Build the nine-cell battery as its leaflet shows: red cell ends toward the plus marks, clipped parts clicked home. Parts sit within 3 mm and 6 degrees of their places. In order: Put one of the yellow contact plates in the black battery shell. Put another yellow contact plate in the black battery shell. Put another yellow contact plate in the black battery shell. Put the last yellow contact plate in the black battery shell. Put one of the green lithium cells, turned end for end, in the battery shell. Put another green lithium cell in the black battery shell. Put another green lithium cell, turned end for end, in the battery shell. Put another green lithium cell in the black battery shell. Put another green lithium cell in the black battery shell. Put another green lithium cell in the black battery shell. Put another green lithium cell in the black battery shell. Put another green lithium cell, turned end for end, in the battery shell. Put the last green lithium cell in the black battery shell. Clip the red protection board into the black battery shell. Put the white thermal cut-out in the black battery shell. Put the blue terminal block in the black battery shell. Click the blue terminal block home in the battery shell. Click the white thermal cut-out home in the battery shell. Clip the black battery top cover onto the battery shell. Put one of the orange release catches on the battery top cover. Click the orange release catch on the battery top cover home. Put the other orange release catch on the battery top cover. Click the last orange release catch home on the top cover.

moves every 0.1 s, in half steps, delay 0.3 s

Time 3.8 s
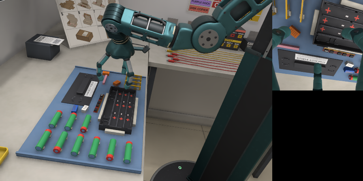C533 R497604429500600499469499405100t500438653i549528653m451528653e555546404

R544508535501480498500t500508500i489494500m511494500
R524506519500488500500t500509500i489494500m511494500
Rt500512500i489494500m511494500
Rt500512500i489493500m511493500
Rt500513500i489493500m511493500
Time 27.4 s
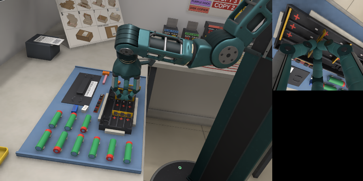C533 R504610408505600502495502400001t500489652i507504652m494504652e566552396

R500508500t499510495i489497494m508494495
R500508500t499510495i489497494m508494495
R500506500t499510495i489497494m508494495
R500504500t499510495i489497494m508494495
R500504500t499510495i489497494m508494495
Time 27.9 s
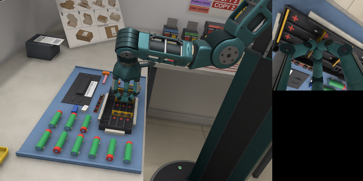C533 R504613408505600502495502400001t500489652i507504652m494504652e566552396

Rt499510495i489497494m508494495
Rt499510495i489497494m508494495
Rt499510495i489497494m508494495
Rt499510495i489498494m508494495
Rt499507497i491498496m506496497
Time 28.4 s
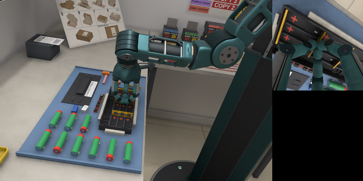C533 R504614408505600502495502400001t500489652i507504652m494504652e566552396

Rt500503499i497499499m502499499
Rt500499500i501500500m499500500
Rt500499500i501501500m499501500
Rt500498499i502501499m498501499
Rt500498499
Rt500495499i506503500m493504500
Rt500495500
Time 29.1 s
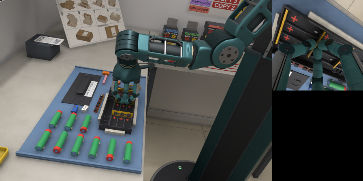C533 R504614408505600502495502400004t500487653i508505652m492504653e566552396

Rt500498500i505503501
Rm496503501
Rm496502501
hold
hold
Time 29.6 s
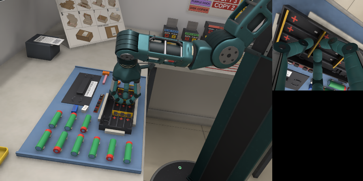C533 R504614408505600502495502400015t500482652i513508652m487507652e566552396

Rm497502501
Rm497502502
hold
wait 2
Rm497502502
hold
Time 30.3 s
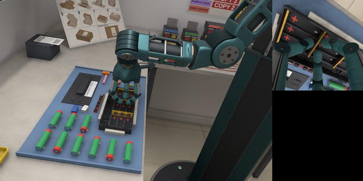C533 R504614408504600502495502400017t500483652i514508652m485509652e566552396

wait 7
Rm496502502
hold
R500498500
R500484500500504504500
R502468501500512512500
